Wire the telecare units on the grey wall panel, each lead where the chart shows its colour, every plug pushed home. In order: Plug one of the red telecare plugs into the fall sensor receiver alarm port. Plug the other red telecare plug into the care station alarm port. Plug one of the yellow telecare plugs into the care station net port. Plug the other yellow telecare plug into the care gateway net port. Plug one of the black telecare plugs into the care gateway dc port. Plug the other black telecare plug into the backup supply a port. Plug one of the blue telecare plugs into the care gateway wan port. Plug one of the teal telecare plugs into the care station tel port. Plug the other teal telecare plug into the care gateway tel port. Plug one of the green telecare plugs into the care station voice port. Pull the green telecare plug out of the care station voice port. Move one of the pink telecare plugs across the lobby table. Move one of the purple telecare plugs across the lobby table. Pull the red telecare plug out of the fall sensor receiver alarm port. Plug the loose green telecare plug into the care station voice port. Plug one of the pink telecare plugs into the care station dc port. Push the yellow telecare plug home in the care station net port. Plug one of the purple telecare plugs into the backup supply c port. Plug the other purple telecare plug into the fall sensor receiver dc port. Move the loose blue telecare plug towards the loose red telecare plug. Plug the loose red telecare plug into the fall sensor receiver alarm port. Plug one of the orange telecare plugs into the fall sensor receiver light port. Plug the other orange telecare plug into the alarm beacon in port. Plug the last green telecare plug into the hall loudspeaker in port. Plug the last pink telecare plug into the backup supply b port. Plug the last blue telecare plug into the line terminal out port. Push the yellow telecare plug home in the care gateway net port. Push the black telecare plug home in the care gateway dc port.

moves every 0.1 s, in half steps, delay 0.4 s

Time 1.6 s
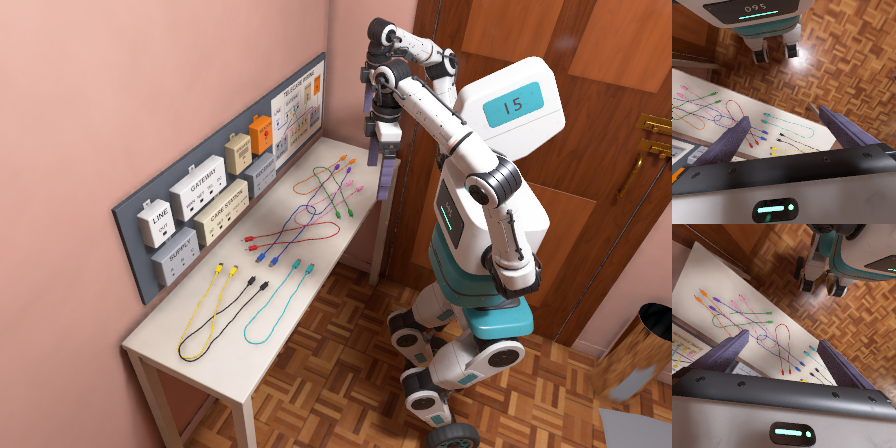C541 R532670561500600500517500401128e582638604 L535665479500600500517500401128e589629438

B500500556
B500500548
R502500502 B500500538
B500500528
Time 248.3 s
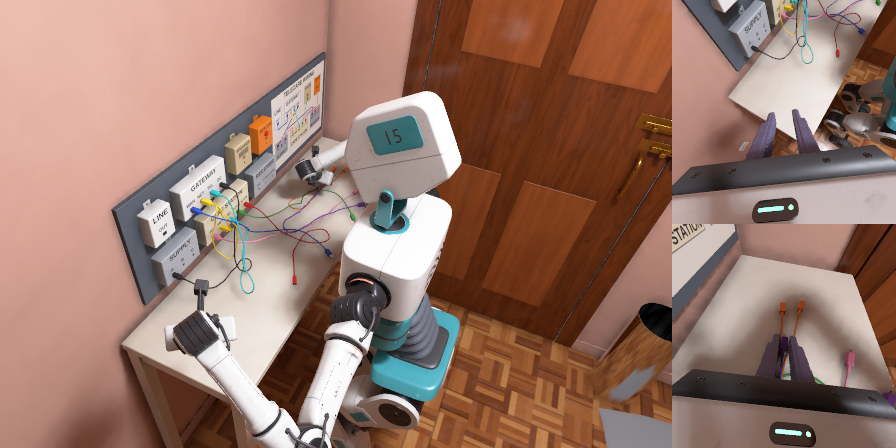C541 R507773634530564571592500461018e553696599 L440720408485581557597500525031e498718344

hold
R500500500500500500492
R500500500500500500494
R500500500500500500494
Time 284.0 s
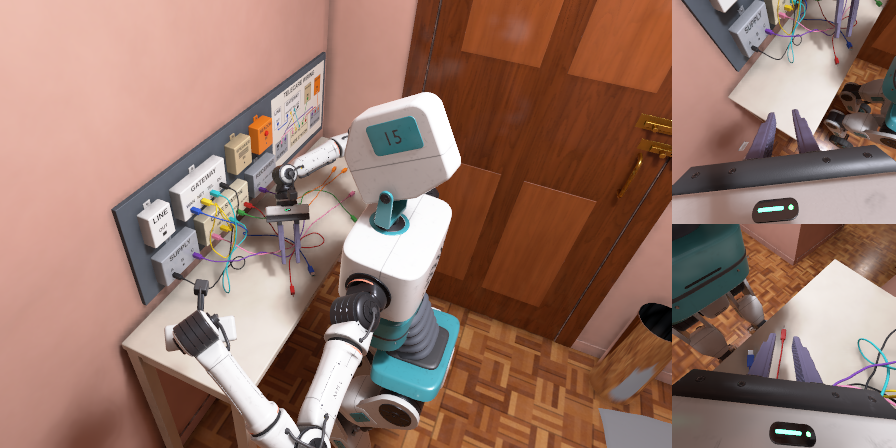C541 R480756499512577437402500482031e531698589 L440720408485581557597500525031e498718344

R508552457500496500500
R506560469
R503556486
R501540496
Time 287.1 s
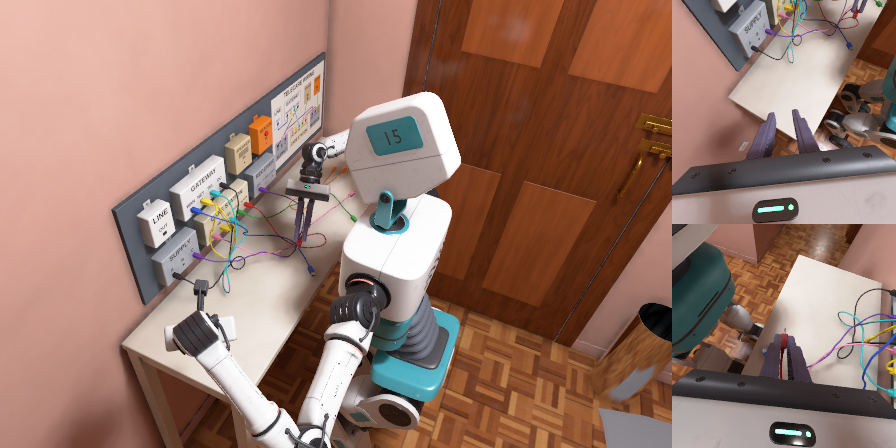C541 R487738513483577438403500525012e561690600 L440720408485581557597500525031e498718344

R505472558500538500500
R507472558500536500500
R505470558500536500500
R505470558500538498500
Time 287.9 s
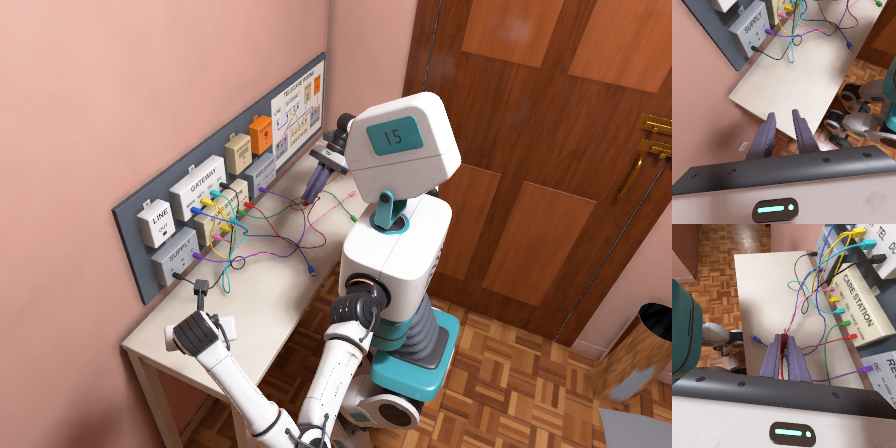C541 R490723540452576456433500574012e588694601 L440720408485581557597500525031e498718344

R484514550500538500500
R483518548500538500500
R483518548502538500500
R483518548502538498500e496494501
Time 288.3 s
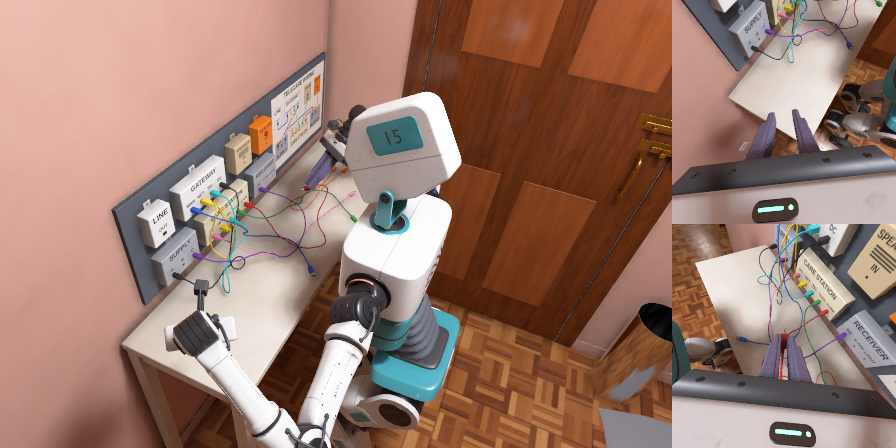C541 R490720551443576470454500589012e592696600 L440720408485581557597500525031e498718344

R483520546500536498500e494490501
R481520547500536500500e490488500
R479522547502538500500
R473534544502536500500
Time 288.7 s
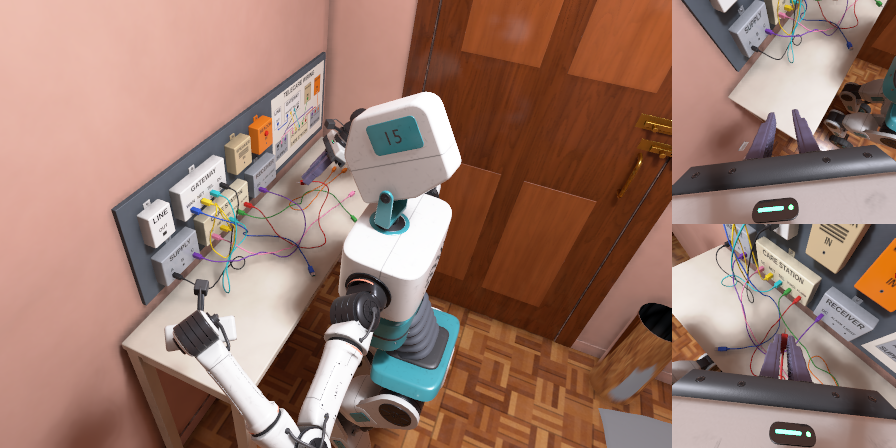C541 R486723562437576488481500598012e593697600 L440720408485581557597500525031e498718344

R464550540500534500500
R454564538500532500500
R448568537502530502500
R443560534502522502500
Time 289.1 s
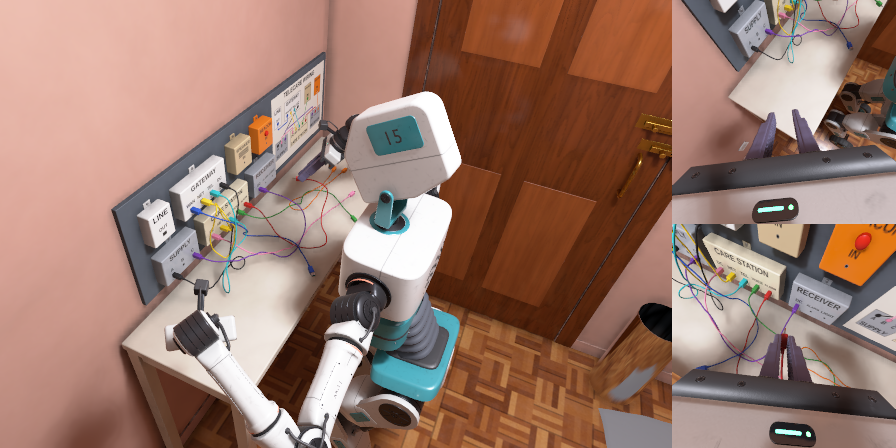C541 R482728572436577506510500600012e590694600 L440720408485581557597500525031e498718344

R443546532500516500500
R448528525e452490497
R460514519e468490496
R478502510
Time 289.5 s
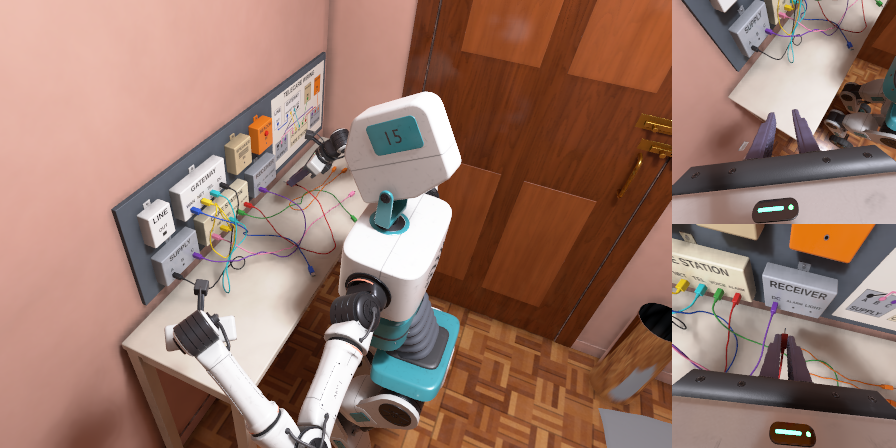C541 R472741581440577522534500594012e579692601 L440720408485581557597500525031e498718344

hold
hold
hold
hold
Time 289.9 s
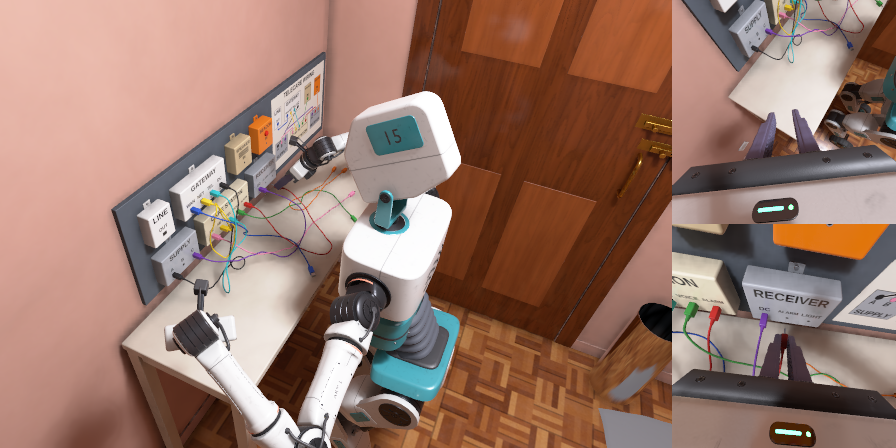C541 R461748587442577526541500591012e568690601 L440720408485581557597500525031e498718344

R500500500
R498500502500502500500
R493500505
R489500506
R487500506
R489500506
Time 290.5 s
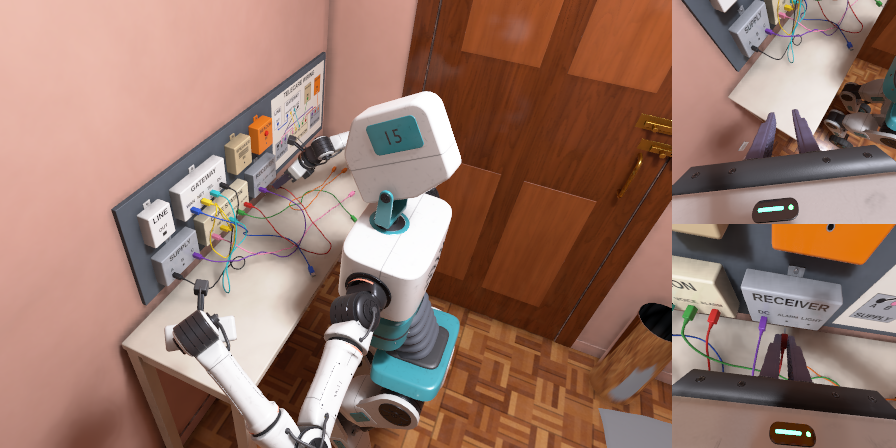C541 R461748587441577526541500591012e568690601 L440720408485581557597500525031e498718344

R489500504500500502500
R491500502
R491500504
R491500504
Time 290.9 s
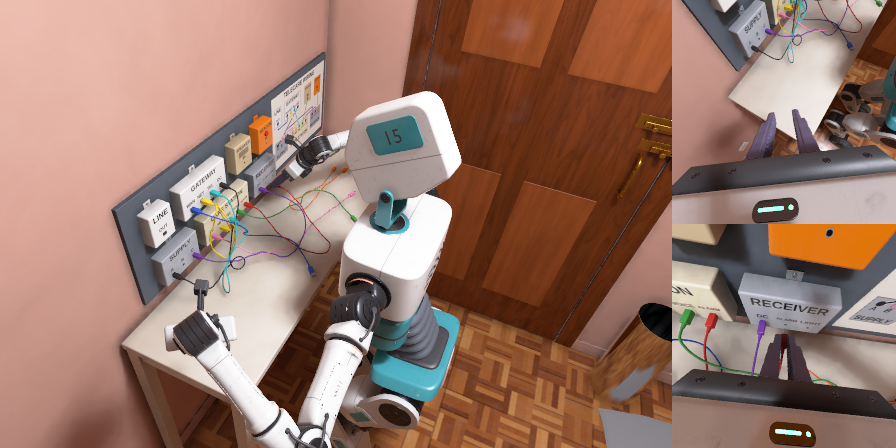C541 R458748588442577527541500591012e566690601 L440720408485581557597500525031e498718344

R491500504
hold
hold
R489502506
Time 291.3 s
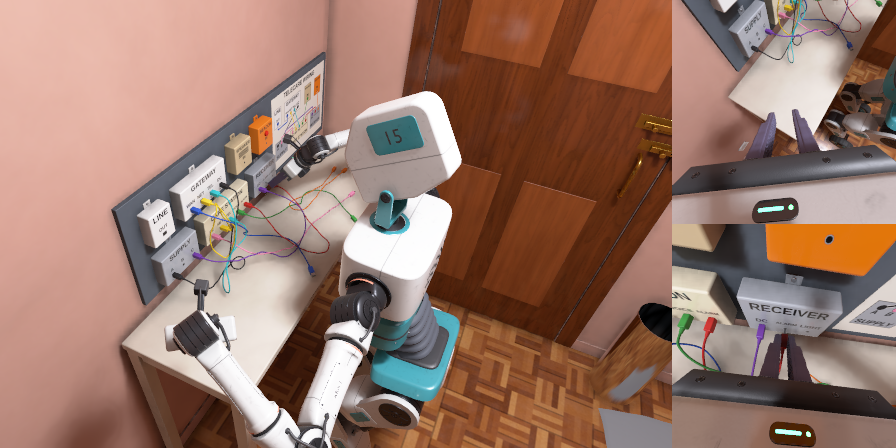C541 R457748589441577526541500591012e565690600 L440720408485581557597500525031e498718344

R482500509
R480500510
R475502512
R475502512
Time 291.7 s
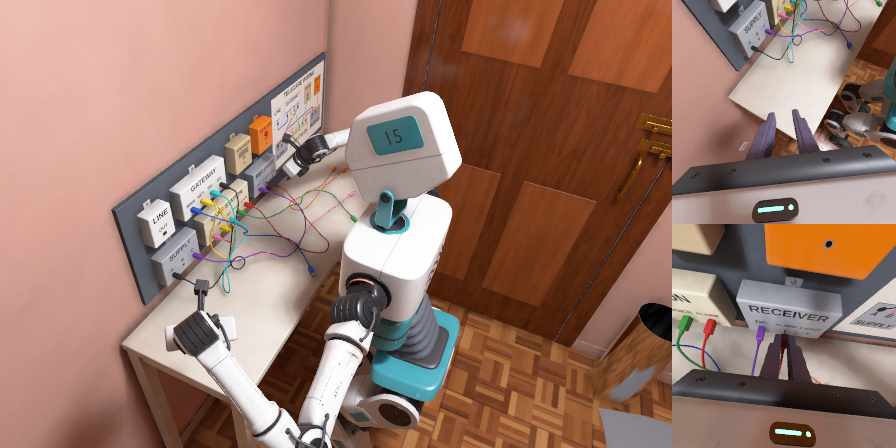C541 R455747589441576526541500591012e564690600 L441720408485581557597500525031e498718344

hold
hold
R493500505501500504519
R500500502
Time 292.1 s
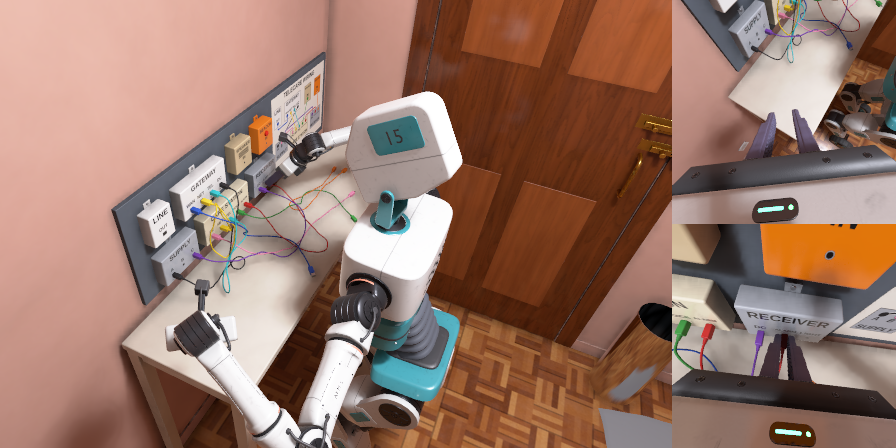C541 R454748590442578526541500591012e562690600 L441720408485581557597500525031e498718344

R500500500
hold
hold
hold
hold
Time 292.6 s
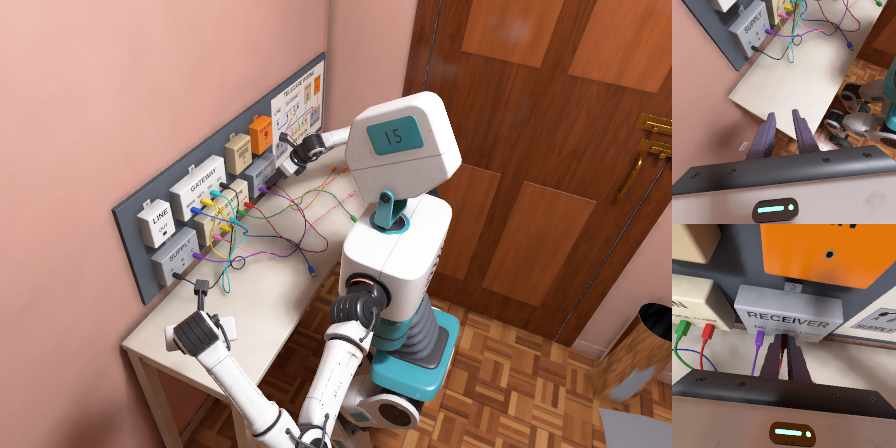C541 R454747590442577526541501591024e563690600 L440720408485581557597500525031e498718344

hold
hold
hold
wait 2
R509488496
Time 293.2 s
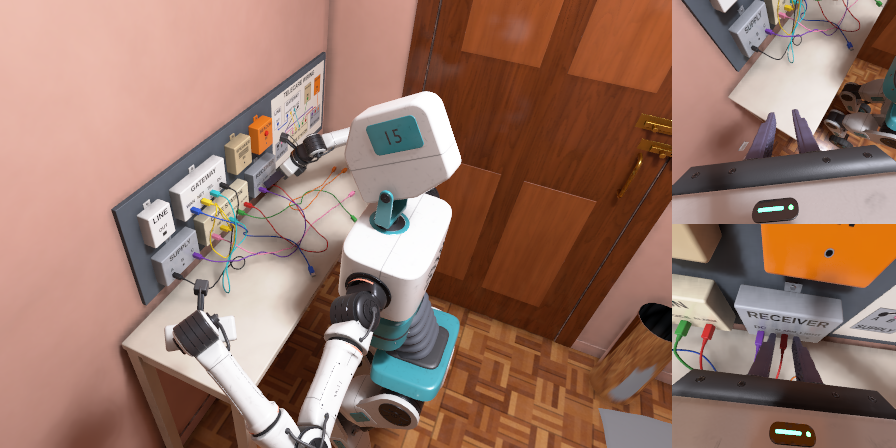C541 R454748590441576526541501591031e563690600 L440720408485581557597500525031e498718344

R520478490502502498500
R536466482502504500500
R553460478502510500500e529482497
R568466474502520502500e531482498
R576480476502526502500e525490499
R570494497502532502500e516494499
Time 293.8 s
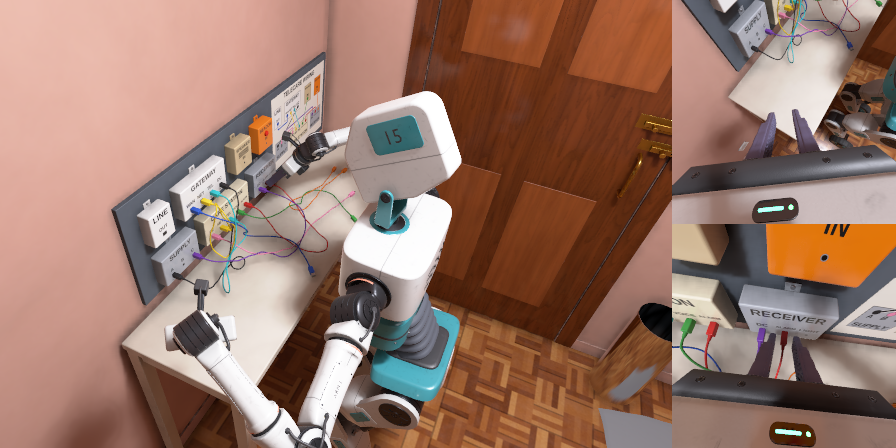C541 R458743588441576528543500591031e566689600 L440720408485581557597500525031e498718344

R559504519504536503500
R549512544504538503500
R539516560504538503500
R536518566504538503500
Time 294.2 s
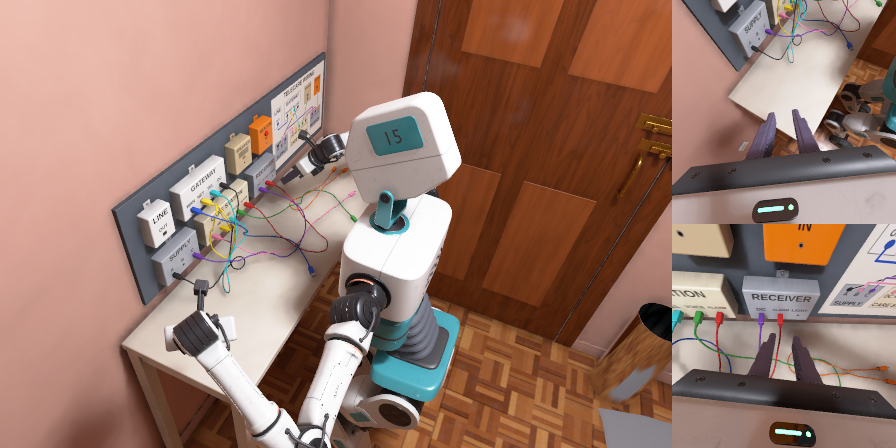C541 R472738584445574537556500583031e571687600 L440720408485581557597500525031e498718344

R534518566504538503500
R534518566504538501500e498504502
R534518566506538501500e496502501
R534518566506538501500e494504501
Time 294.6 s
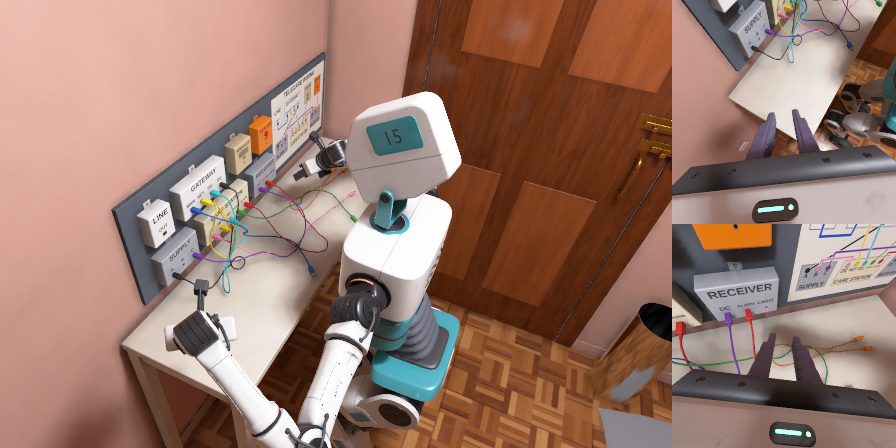C541 R483741596457572555579500561031e574689601 L440720408485581557597500525031e498718344

R536518566506538501500e494504501
R534516566506538501500
R535518564506538501500
R535518564506536501500
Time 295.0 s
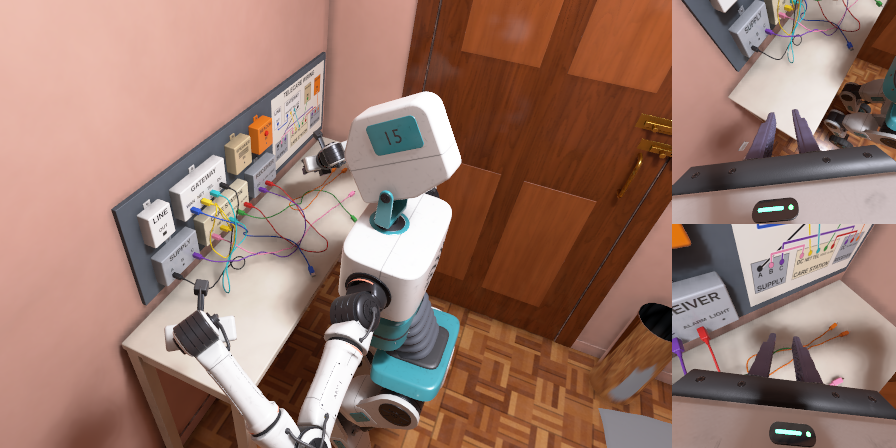C541 R490745609472569566592500539031e574690601 L440721408485581557597500525031e498718344

R535518564506536501500
R535518564506538499500
R535516564506538499500
R533516561506536499500e478500498
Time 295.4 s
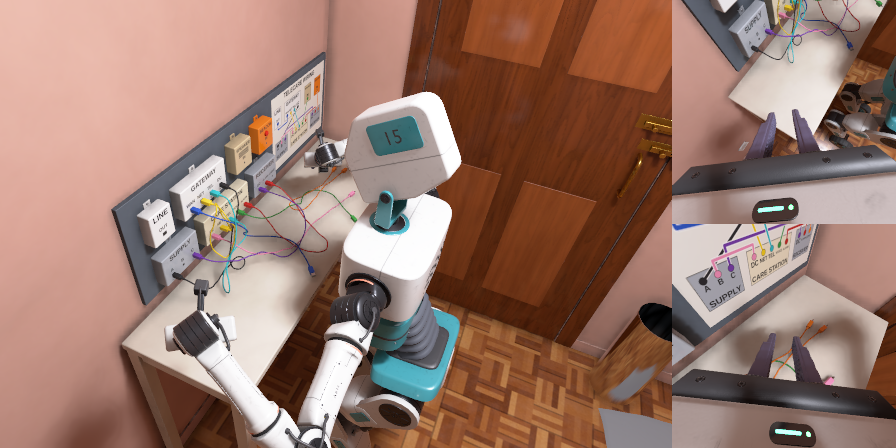C541 R499749625494566575600500508031e572692601 L440720408485581557597500525031e498718344

R532516557504534499500
R522510545504526499500
R515508529504516501500
R508504514502508500500
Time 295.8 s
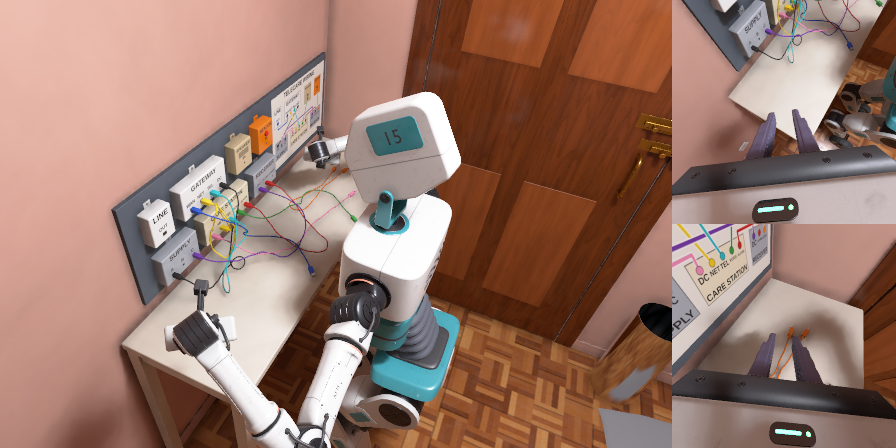C541 R506752637514563576598500482031e569694602 L440720408485581557597500525031e498718344

R503500505
hold
hold
hold
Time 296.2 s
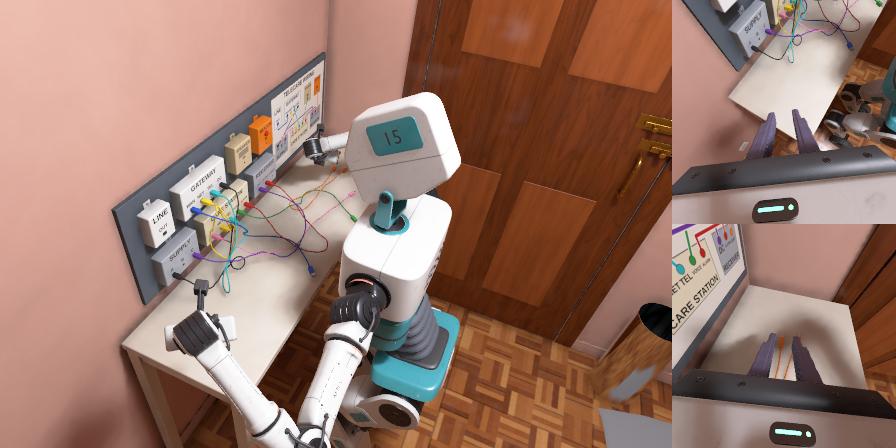C541 R510755646528561574594500465031e564694601 L440720408485581557597500525031e498718344

R506506520
R513516539
R515534548
R512550543
R507560526
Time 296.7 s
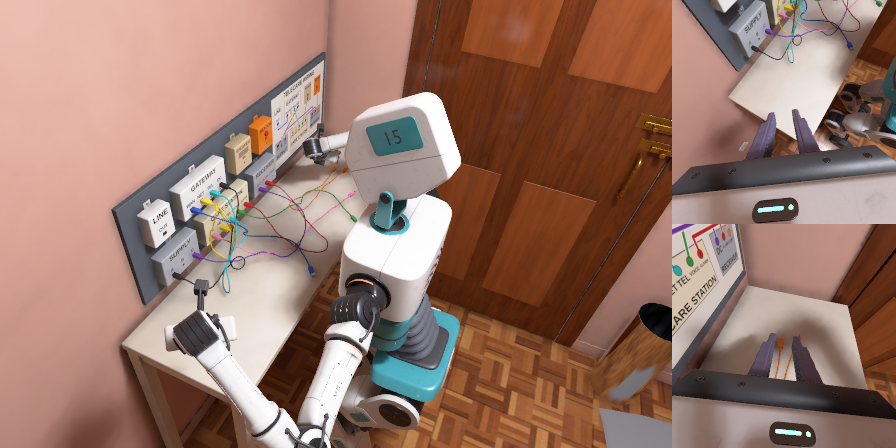C541 R510755647528561574594500465031e564695601 L440720408485581557597500525031e498718344

R501564506
R498548498
R498528498
R500514498498500502500
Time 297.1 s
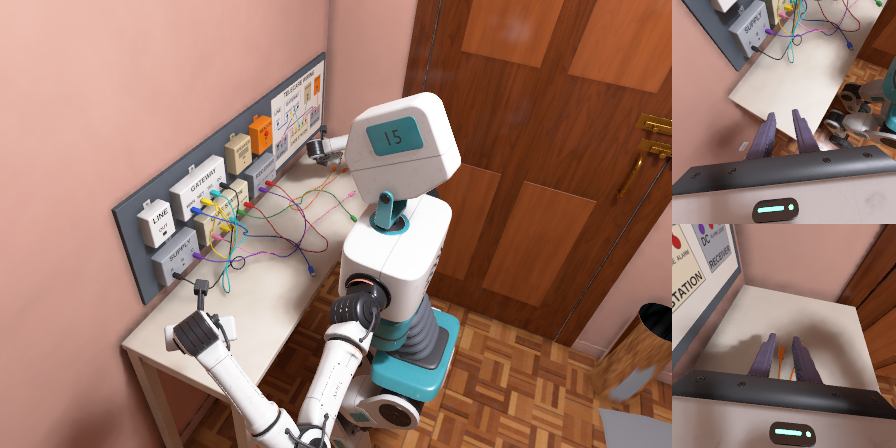C541 R513763656528561574593500464031e566698602 L440720408485581557597500525031e498718344

hold
R500500500
R498498500500500500469
hold
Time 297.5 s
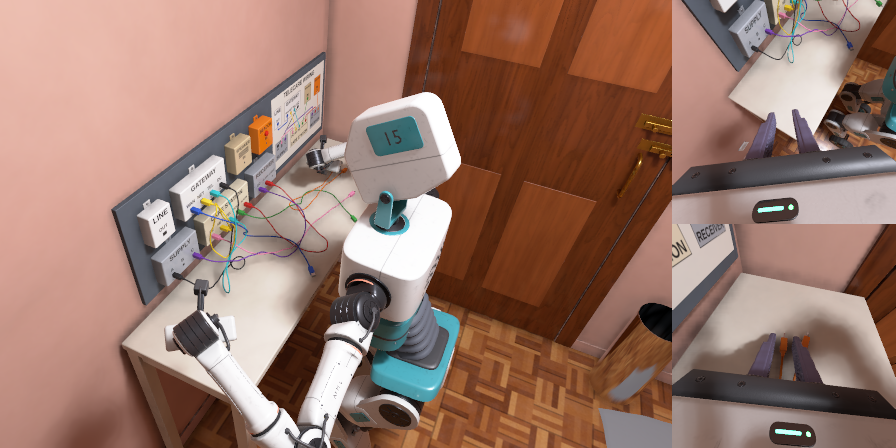C541 R513773656528561574594500465031e564702602 L440720408485581557597500525031e498718344

R500500500
hold
hold
hold
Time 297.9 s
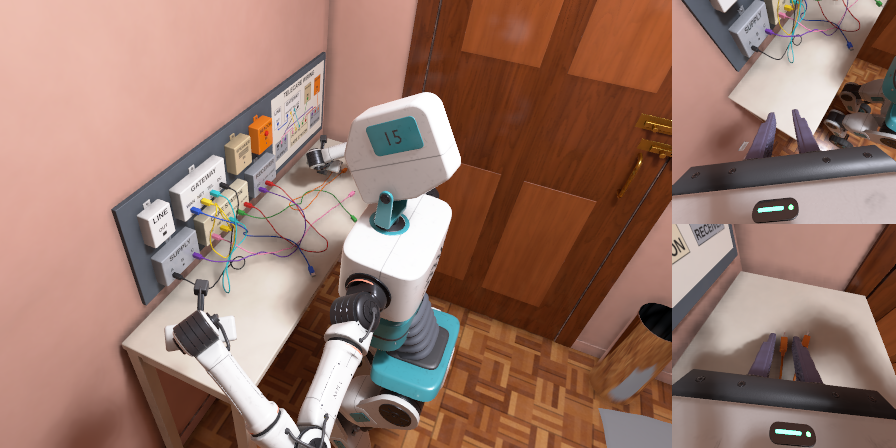C541 R513773656528562573593500465031e564702602 L440720408485581557597500525031e498718344

hold
hold
hold
hold
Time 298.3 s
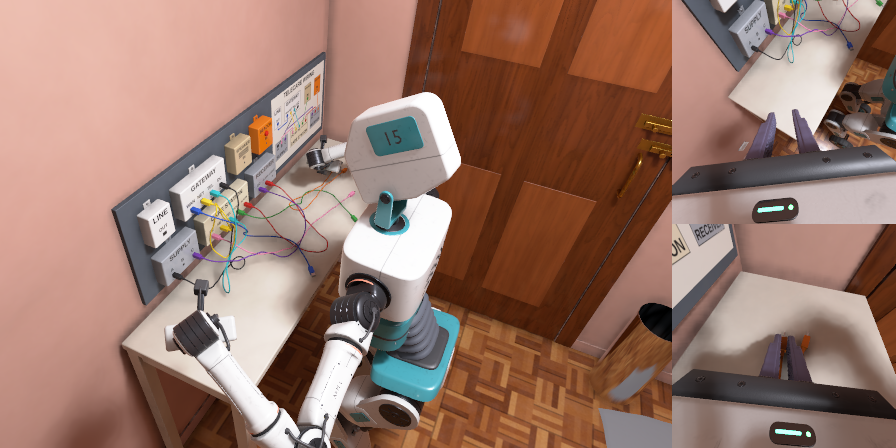C541 R513773656528562574594500465012e564702602 L440720408485581557597500525031e498718344

hold
hold
hold
hold
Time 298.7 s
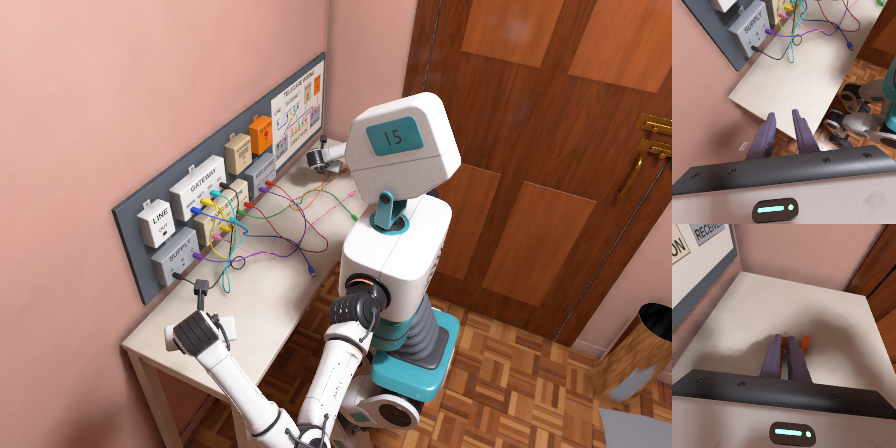C541 R513773656528562574594500465012e564702602 L440720408485581557597500525031e498718344

hold
hold
hold
hold
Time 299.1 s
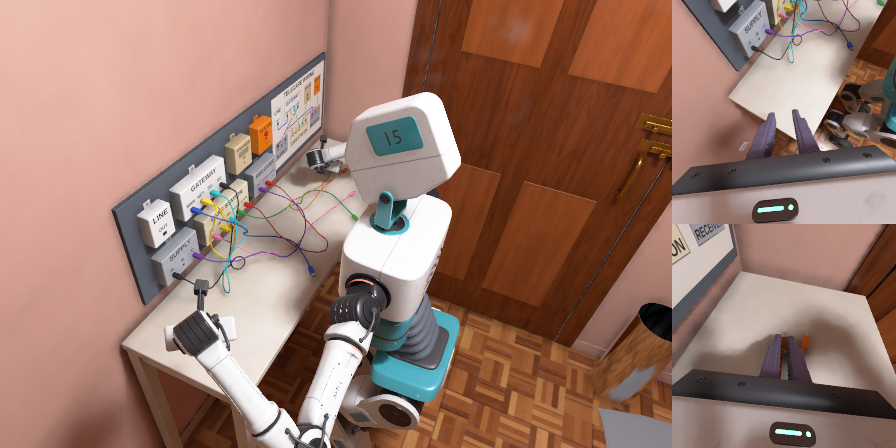C541 R513773656528562574594500465012e564702602 L440720408485581557597500525031e498718344

hold
hold
hold
R500488500e502486498
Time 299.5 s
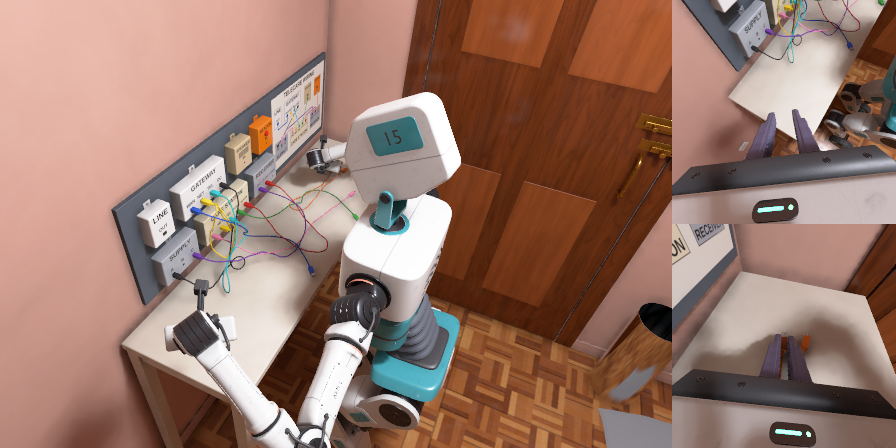C541 R513773656528562574594500465012e564702602 L440720408485581557597500525031e498718344

R500474498500498500500e508482500
R495458493500496500500
R493450484500492500500
R488456469500482500500
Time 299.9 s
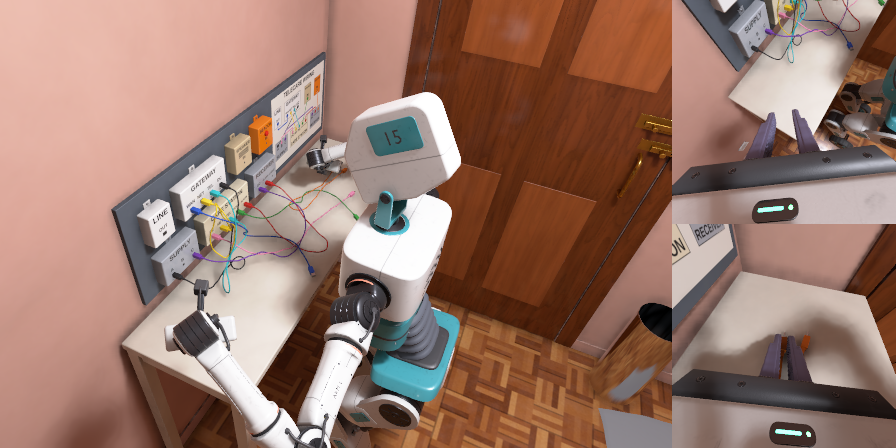C541 R514773656528562573593500465012e564702602 L440720408485581557597500525031e498718344

R480466454500472500500
R476476443500466500500
R473480436500464500500
R473482436500464500500
